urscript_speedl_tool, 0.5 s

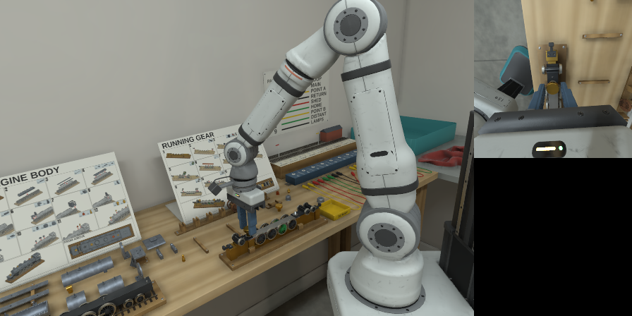R -9 459 735, 0 100 0, -59 0 81, 31. Base. Camera 1403, -3 33 94, 100 9 0

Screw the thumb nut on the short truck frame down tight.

speedl(in_tool([0.002, -0.001, 0.001, 0.00, 0.00, -2.24]), a=5)
rq_move(183)
set_base([0.000, 0.000, 0.000])
